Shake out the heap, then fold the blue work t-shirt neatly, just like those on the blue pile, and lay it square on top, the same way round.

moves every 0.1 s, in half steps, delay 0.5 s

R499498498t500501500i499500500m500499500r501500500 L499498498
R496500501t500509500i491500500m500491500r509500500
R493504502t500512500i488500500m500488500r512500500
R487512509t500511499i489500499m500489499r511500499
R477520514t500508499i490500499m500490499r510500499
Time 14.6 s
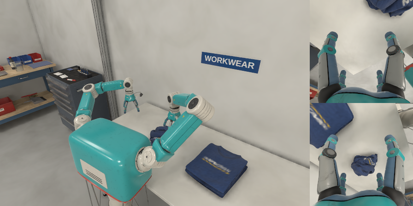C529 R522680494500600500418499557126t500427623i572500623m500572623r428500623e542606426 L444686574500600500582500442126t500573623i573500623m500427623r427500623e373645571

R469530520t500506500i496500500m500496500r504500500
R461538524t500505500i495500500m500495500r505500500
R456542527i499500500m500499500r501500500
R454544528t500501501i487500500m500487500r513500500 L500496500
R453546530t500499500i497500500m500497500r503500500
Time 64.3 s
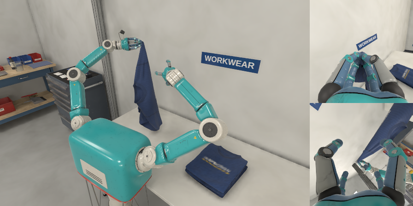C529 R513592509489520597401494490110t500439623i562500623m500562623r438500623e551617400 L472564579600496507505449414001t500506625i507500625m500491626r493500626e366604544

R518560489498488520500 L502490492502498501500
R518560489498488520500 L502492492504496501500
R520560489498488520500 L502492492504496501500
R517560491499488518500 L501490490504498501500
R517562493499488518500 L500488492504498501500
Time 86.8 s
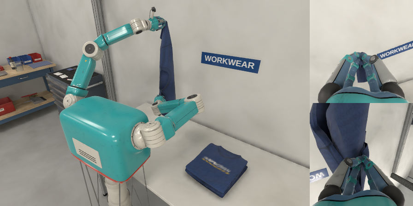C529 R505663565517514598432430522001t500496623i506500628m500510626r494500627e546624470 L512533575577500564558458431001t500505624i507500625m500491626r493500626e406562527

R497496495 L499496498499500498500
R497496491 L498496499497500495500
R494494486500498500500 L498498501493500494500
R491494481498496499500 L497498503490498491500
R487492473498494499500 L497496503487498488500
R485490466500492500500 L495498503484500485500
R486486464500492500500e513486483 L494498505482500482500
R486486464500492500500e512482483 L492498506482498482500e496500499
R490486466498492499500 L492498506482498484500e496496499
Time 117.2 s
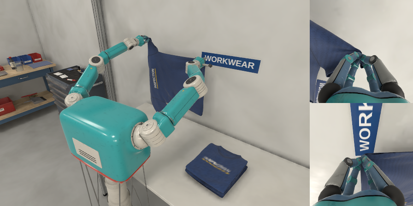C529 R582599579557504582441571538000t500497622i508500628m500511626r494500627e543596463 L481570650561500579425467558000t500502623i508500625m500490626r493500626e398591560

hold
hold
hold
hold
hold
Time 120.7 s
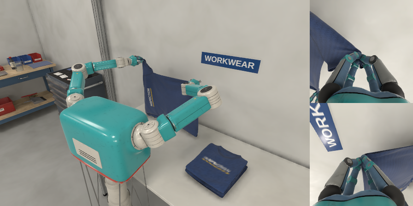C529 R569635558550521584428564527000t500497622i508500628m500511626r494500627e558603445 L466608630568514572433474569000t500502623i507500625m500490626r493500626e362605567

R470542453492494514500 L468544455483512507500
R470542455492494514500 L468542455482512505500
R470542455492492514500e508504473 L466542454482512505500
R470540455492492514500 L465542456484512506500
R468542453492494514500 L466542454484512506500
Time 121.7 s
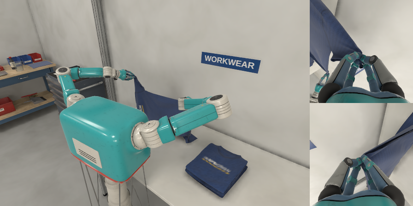C529 R552660534532544584412547509000t500498622i508500628m500511627r494500627e564607429 L449634605578538549450491586000t500502622i507500625m500490626r493500626e338608558

R472542456487492515500 L467544457486512511500
R470542455487492515500 L467546457484512512500
R470542455488492517500 L470544455484512512500
R472544456488494517500 L470544455486514512500
R472544456487494515500e501510490 L470544455486514512500
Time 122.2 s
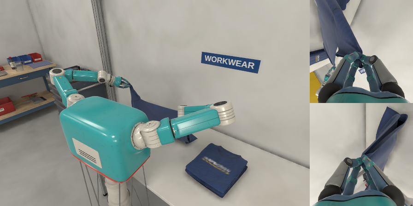C529 R544673522520555581406533500000t500498621i508500628m500511627r494500627e566611422 L440647592580551533461502592000t500502622i508500625m500490626r493500626e330607553

R472544456487492515500e501506490 L467546457486512512500
R471542458488492517500 L467546457486512512500
R471544458488492517500 L469546457488512511500
R472546456487492517500 L472548456490512512500
R473544458486494512500 L471548458492512512500
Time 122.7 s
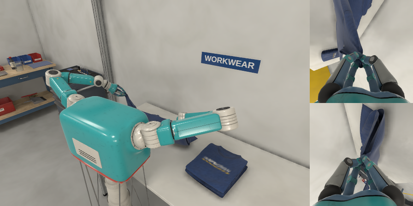C529 R536685510505566575402518491000t500498621i508500628m500511627r495500627e567614417 L432660580577562516471511595000t500501622i508500625m500490627r493500626e325608548

R472544460486496511500 L469548457494510513500
R470546460486496511500 L469548457496510513500
R472548460484494510500 L471548458496512513500
R472548460484494510500 L471548458496512513500
R474548463486496511500 L472548460496510513500
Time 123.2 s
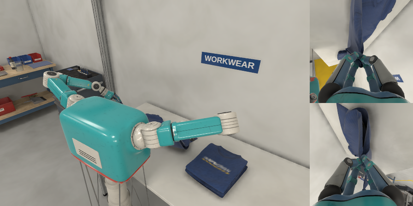C529 R527699498490574567401502483000t500498621i508500628m500511627r494500627e568618414 L423673568570571500480519596000t500501622i508500625m500490627r493500626e322609546

R474548463486496511500 L473550458496510513500
R476546463487496509500 L474546461497510511500e507504511
R478538468488496507500 L476540468497510510500
R484530476490496505500 L483530474498508508500
R488520484493498504500 L487522481498504506500
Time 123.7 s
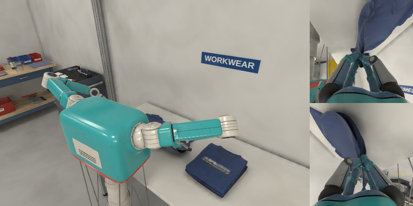C529 R519712487479581555403489479000t500498621i508500628m500511627r494500627e569624415 L415687557561579490487522597000t500501622i508500625m500489627r493500626e321611545

R493510488497498503500 L491512489499502504500
R496504493
R499500498
hold
L498498499
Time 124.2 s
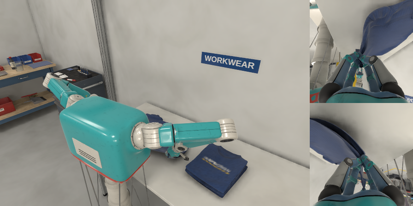C529 R513724478471584545405480477000t500498621i508500628m500511627r494500627e569630418 L409699547552584483494524597000t500501622i508500625m500489627r493500626e322613548

hold
hold
R500498500 L501498498
L500500500
R500498500
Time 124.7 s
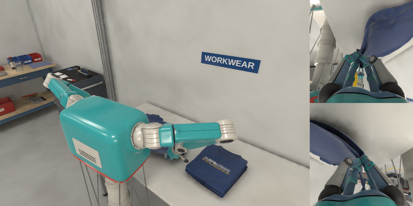C529 R512726477470585544405478477000t500498621i508500628m500511627r494500627e569631418 L407701546550585482494524597000t500501622i508500625m500489627r493500626e322614548

hold
hold
hold
hold
hold
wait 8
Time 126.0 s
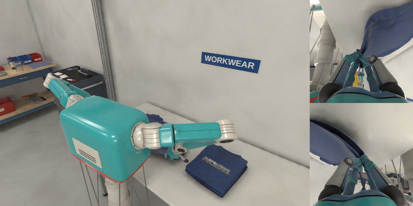C529 R512726477470585544405478477000t500498621i508500628m500511627r494500627e569631418 L407701546550585482494524597000t500501622i508500625m500489627r493500626e322614548

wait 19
R499500498498500501500 L497502495
R497502495 L494506492499502502500
R495506494498500499500 L489514486499502504500
R494512492496500501500 L483522480499502504500
R493516488494500500500 L479532473499502504500
R492518485494498500500 L474540469498504506500
R488522484491498502500 L474544467498504506500
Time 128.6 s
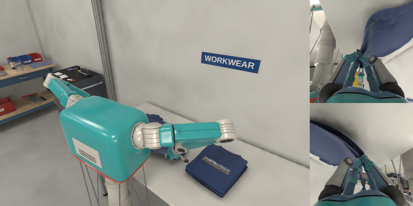C529 R512726477470585543405478477000t500498621i508500628m500511627r494500627e569631419 L407702546550585482494524597000t500501622i508500625m500489627r493500626e322614548

R488524484491498502500 L474546467498504506500
R490524484491500502500 L474548467498504506500
R490522484494500500500 L476548470498502506500
R492522485494498500500 L477548472500502506500
R491524487492498500500 L477550472500504508500
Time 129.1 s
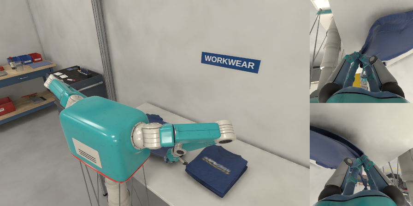C529 R511731474469587539405476477000t500498621i508500628m500511627r494500627e569634420 L402711539546587480496525597000t500501622i508500625m500489627r493500626e323617549

R491524487490498499500 L478552475502504509500e511538514
R490524484490500497500 L480552475502504507500e511544512
R492524485492500498500 L480552475503504509500e507546506
R491522487494498498500 L482550478503504509500e507548504
R493520489494498498500 L485544481502502507500e504542501
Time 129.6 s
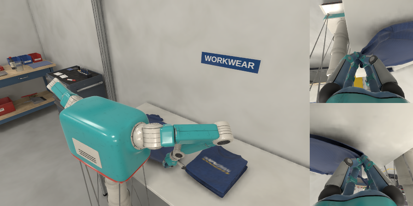C529 R508738470468589532406474478000t500498621i508500628m500511627r494500627e568638424 L396724531540589477497526597000t500501622i508500625m500489627r493500626e324624552

R494514492494500498500 L489534486503502505500e502532501
R498510493496500499500 L492522491e502524499
R500506494498500499500 L495512494501502502500e504514501
R499500498498500499500 L497504497e502506501
R498498499 Le500502500
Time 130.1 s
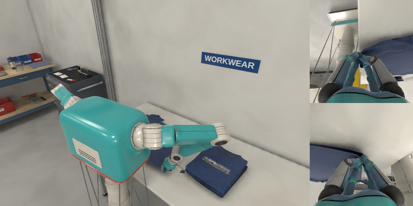C529 R506745466469592525406474479000t500498621i508500628m500511627r494500627e567643428 L390739525533592478498524597000t500501622i508500625m500489627r493500626e326636554

hold
hold
hold
Lt500479484i465500470m500539467r537500469
Lt500490491i476500481m500528478r524500482
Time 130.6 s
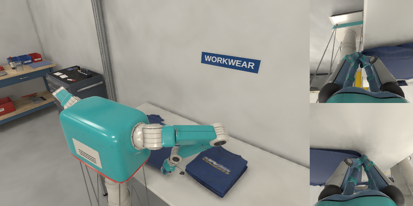C529 R505747465470593522405475480000t500498621i508500628m500511627r494500627e566645430 L389744523530593479499523597000t500501622i508500625m500489627r493500626e327642554

Lt500513501i501500494m500502493r499500495
Lt500526502i519500498m500483497r480500499
Lt500525503i522500499m500481498r477500498
Lt500521501i520500500m500481500r478500498
Lt500508500i509500501m500491500r489500499
Li502500500m500497500r497500500
Lt500499500
Lm500501500
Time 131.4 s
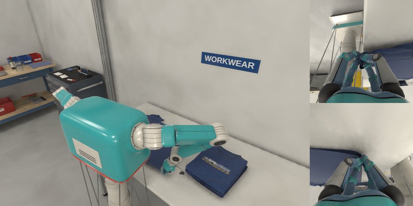C529 R505747465470593522405474480000t500498621i508500628m500511627r494500627e566645431 L389744523530593478499523597011t500511622i513500622m500487623r489500624e327642554

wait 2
L498492499t500508500i507500500m500493500r493500500
L497480503502498501500
L493464508503498503500t500506500
L493450517503500505500m500497500
L495438524503500505500
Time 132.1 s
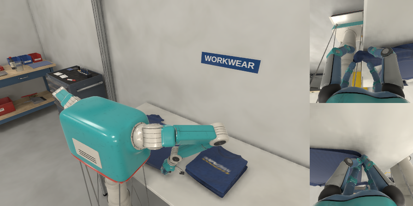C529 R505747465470593522405474480000t500498621i508500628m500511627r494500627e566645430 L389744523530593478499523597045t500529623i529500623m500471623r471500623e327642554

L500432529505498506500e495436494
L509436534507494506500e499446496
L519446539506490508500e501466498
L529452549506488508500
L538454560508486507500
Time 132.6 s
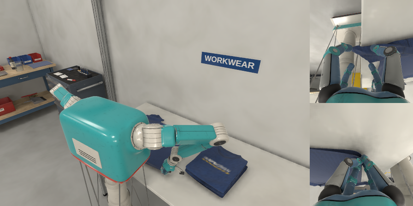C529 R505747465470593522405474480000t500498621i508500628m500511627r494500627e566645430 L388736526528594480498521598059t500537623i536500623m500464623r464500623e325635553

L546460568508486507500
L549466573508486507500
L551472574508484507500
L550480571508484507500e547498533
L551488568506486508500e554504535
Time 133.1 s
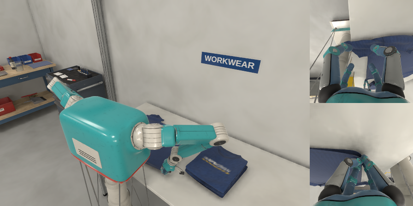C529 R505747465470593522405475480000t500498621i508500628m500511627r494500627e566645431 L392721538523597488489515598060t500537623i536500623m500464623r464500623e325623552

L553494560503488509500e560512535
L559500553501488511500
L564502551500486513500
L568508544500486513500
L569510540502488513500
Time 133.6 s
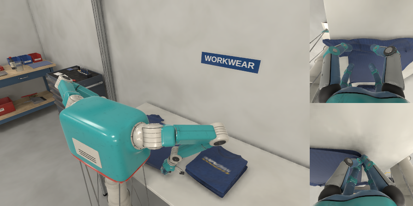C529 R505747465470593522405475480000t500498621i508500628m500511627r494500627e566645430 L405714557517598498475506597060t500537623i536500623m500464623r464500623e334622559

L562512531501490511500
L549512523502492507500
R499498498 L533508514501494504500
L520504510501496502500
hold
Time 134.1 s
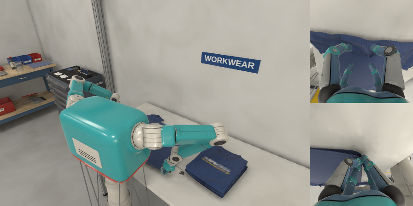C529 R505747465470593522405475480000t500498621i508500628m500511627r494500627e566645430 L420715570507600499464503593060t500537623i536500623m500464623r464500623e353627569

hold
L499498498
hold
L501498498t500495500i496500500m500504500r504500500
L503500497500502500500t500496499i495500499m500505499r506500499
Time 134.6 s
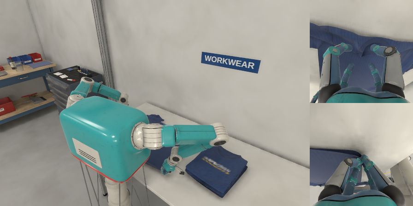C529 R505747465470593522405474480000t500498621i508500628m500511627r494500627e566645430 L432718577500600500457500590060t500537623i536500623m500464623r464500623e368632572

L507504496t500489497i485500496m500516496r516500496e512498502
L515510492500504500500t500497499i497500499m500503499r503500499
L522516488500506500500t500492499i491500498m500510498r509500498
L528524483500506500500t500503501i505500502m500494502r494500502
L528530483500508500500t500504501
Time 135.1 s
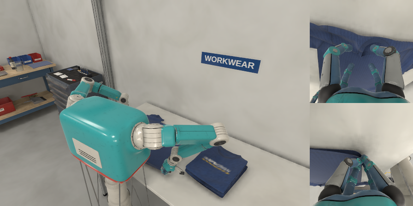C529 R505747465470593522405474480000t500498621i508500628m500511627r494500627e566645430 L433719577500600500457500590056t500534623i535500623m500465623r465500623e368632572

L530534484500508500500
L527534487500508500500
L522536488500508500500m500499500
L518538489500510500500
L515538492500510500500
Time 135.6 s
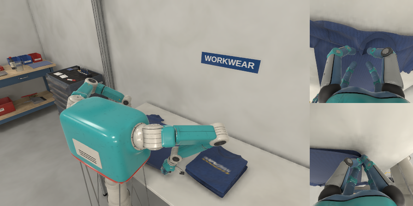C529 R505747465470593522405474480000t500498621i508500628m500511627r494500627e566645430 L438724574500600500461500592042t500528622i528500622m500473622r473500622e374634572

L510540495500508500500
L507542496502508501500
L507540496502508501500
L506536495500508500500
L502530499500506500500
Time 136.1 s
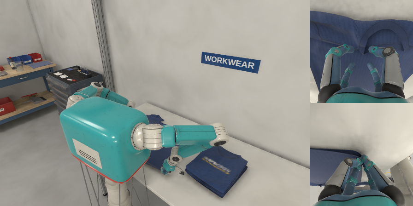C529 R505747465470593522405474480000t500498621i508500628m500511627r494500627e566645430 L445734571500600500469500595050t500532623i531500623m500468623r468500623e383642571

L500522500501504498500
L498512499
hold
hold
hold
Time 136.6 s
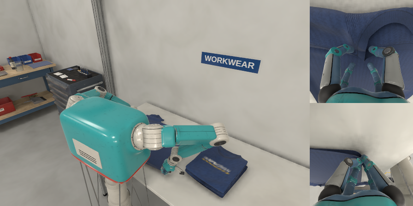C529 R505747465470593522405474480000t500498621i508500628m500511627r494500627e566645430 L447746570499600500476500597050t500532623i531500623m500468623r468500623e388650569

hold
hold
L501496498
hold
hold
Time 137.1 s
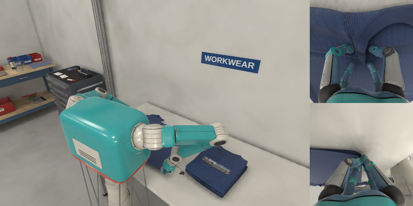C529 R505747465470593522405474480000t500498621i508500628m500511627r494500627e566645430 L447748570500600500478500597050t500532623i531500623m500468623r468500623e388653568

hold
Lt500496500i496500500m500505500r505500500
hold
Lt500496500i496500500r505500500
Lt500496500i496500500m500505500r505500500
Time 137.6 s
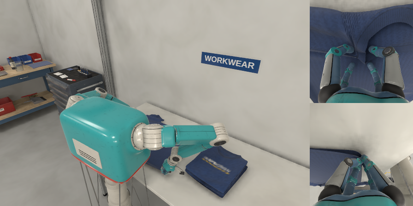C529 R505747465470593522405474480000t500498621i508500628m500511627r494500627e566645430 L447748570500600500477500597050t500532623i531500623m500468623r468500623e388652568

Lt500496500i496500500r505500500
Lt500496500i496500500m500505500r505500500
Lt500496500i496500500m500505500r505500500
Lt500496500i496500500m500505500r505500500
Lt500496500i496500500m500505500r505500500
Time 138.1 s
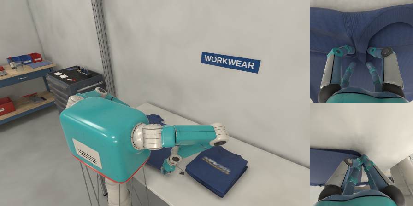C529 R505747465470593522405474480000t500498621i508500628m500511627r494500627e566645430 L447748570500600500478500597041t500527623i528500623m500473623r473500623e388652568

Lt500496500i496500500m500505500r505500500
Lt500496500i496500500m500505500r505500500
Lt500496500i495500500m500505500r506500500
Lt500496500i495500500m500505500r506500500
Lt500496500i495500500m500505500r506500499
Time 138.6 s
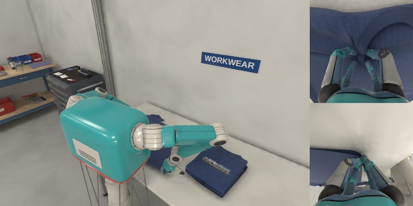C529 R505747465470593522405474480000t500498621i508500628m500511627r494500627e566645430 L447748570500600500478500597028t500521623i522500623m500480623r480500623e388652568

Lt500496501i495500500m500505500r506500500
Lt500496501i494500500m500506500r506500500
Lt500495500i494500500m500506500r506500500
Lt500493499i493500499m500507499r508500500
Lt500493499i492500499m500509500r509500501
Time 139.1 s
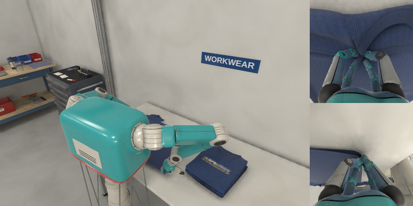C529 R505747465470593522405474480000t500498621i508500628m500511627r494500627e566645430 L447748570500600500478500597015t500515623i517500623m500487623r488500624e388652568

Lt500497498i491500498m500510500r510500499
Lt500496498i494500498m500511499r507500497
Lt500486492i481500489m500520487r523500488
Lt500477487i470500479m500531475r534500477
Lt500472481i463500469m500537464r541500466
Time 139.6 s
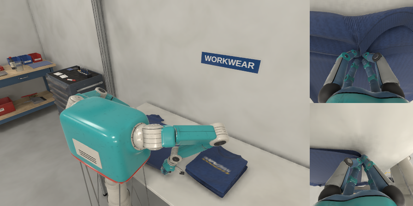C529 R505747465470593522405474480000t500498621i508500628m500511627r494500627e566645430 L447748570500600500477500597007t500511625i513500625m500490625r492500625e388652568

Li464500471m500537466
Lm500536467
hold
hold
L498494499
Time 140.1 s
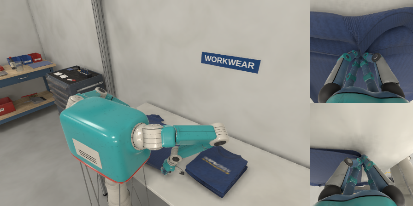C529 R505747465470593522405474480000t500498621i508500628m500511627r494500627e566645430 L447748570500600500477500597002t500510624i511500625m500494626r496500627e388652568

L498488501
L495478503
L491468503
L488464507
L486464506
L483466507
L481468509e484472506
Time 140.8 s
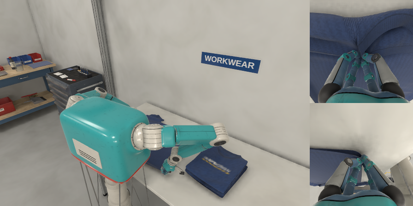C529 R505747465470593522405474480000t500498621i508500628m500511627r494500627e566645430 L447747570500600500477500597001t500508624i511500624m500494626r496500627e388652569

L478470512
L475474513
L473476513499500502500
L476478511
L481484509
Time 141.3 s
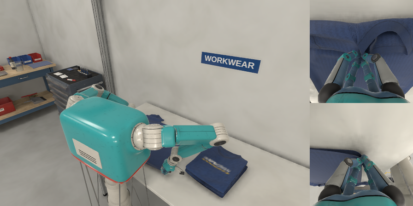C529 R505747465470593522405474480000t500498621i508500628m500511627r494500627e566645430 L443739572500600500478500597001t500508624i510500624m500493626r496500627e383646571

L488490505
L493494502
hold
hold
hold
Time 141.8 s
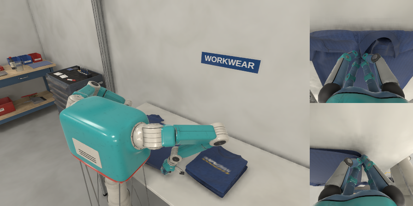C529 R505747465470593522405474480000t500498621i508500628m500511627r494500627e566645430 L437733576499600500478500597001t500508624i510500624m500494626r496500627e377640572

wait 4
L496494501
L491492503
L481486507
L471482512
L463482518
L456484520
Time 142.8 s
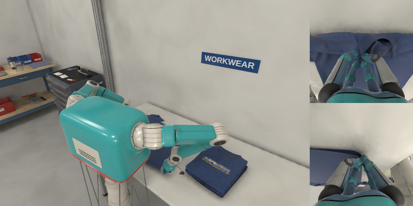C529 R505747465470593522405474480000t500498621i508500628m500511627r494500627e566645430 L435732577499600500478500597001t500508624i510500624m500494626r496500627e375639572

L452488521
L452494521
L452504521
L451512523
L451520523
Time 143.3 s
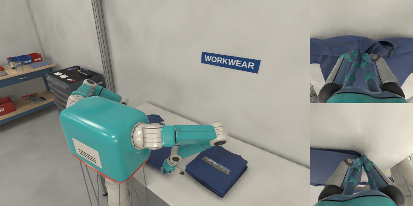C529 R505747465470593522405474480000t500498621i508500628m500511627r494500627e566645430 L430729579499600500478500597001t500508624i510500624m500494626r496500627e370636572

L454522522
L454526520
L459528517t500475482
L462532516
L466534515
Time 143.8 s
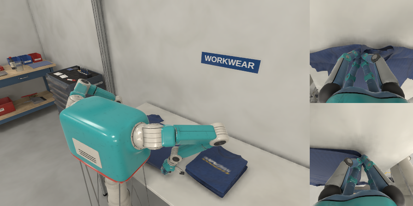C529 R505747465470593522405474480000t500498621i508500628m500511627r494500627e566645430 L417729586500600500478500598001t500508624i510500624m500494626r496500627e360635570

L474530511
L479526508
L488518507
L493510504
L496502501
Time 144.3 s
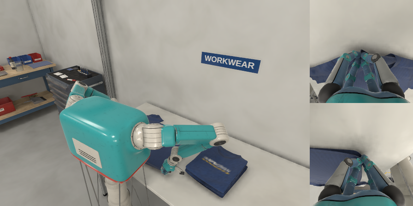C529 R505747465470593522405474480000t500498621i508500628m500511627r494500627e566645430 L406737591500600500478500597001t500508624i510500624m500494626r496500627e354638569

hold
hold
hold
hold
hold
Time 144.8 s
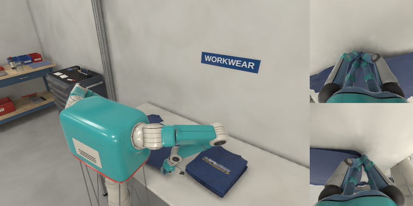C529 R505747465470593522405474480000t500498621i508500628m500511627r494500627e566645430 L401744594500600500478500597001t500508624i510500624m500494626r496500627e354642568

L499500498e504498501
L499504498e506500502
L499508498e506504502
L497510495
L497508495
L497506497
hold
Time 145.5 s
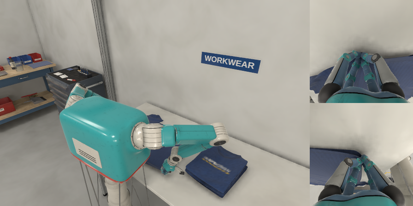C529 R505747465470593522405474480000t500498621i508500628m500511627r494500627e566645430 L401744593500600500478500597001t500508624i510500624m500494626r496500627e354642568

hold
hold
L499498498
Lt500479484i469500476m500532472r535500473
Lt500494493i486500489m500513487r517500486
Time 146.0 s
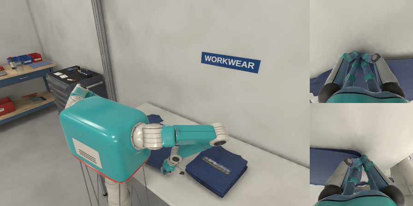C529 R505747465470593522405474480000t500498621i508500628m500511627r494500627e566645430 L400747593500600500477500597001t500508624i510500624m500494626r496500627e355643568

Lt500512498i508500497m500487498r491500495
Lt500517499i516500499m500481498r482500496
Lt500519501i518500501m500478499r475500497
Lt500511502i513500502m500486501r481500500
Lt500503501i505500501m500494501r491500501
Lm500499501
Li499500500
hold
